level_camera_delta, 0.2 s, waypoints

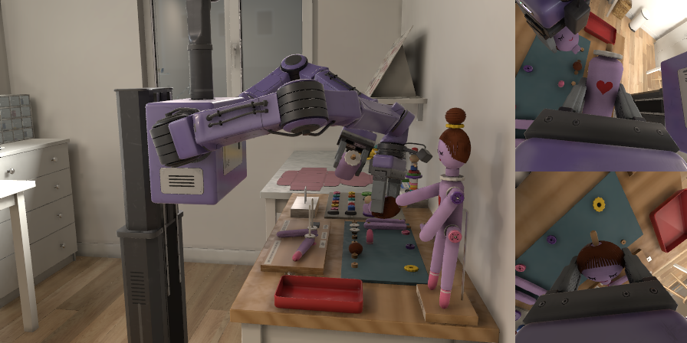R 297 306 1117, -15 97 -19, -59 -25 -77, 73. L 237 229 1265, -37 64 -67, -92 -36 17, 51. Base. Camera 438, 0 19 98, 100 2 0

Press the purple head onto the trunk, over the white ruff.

R479439511485544500490 L500500500500500500490 B500500500
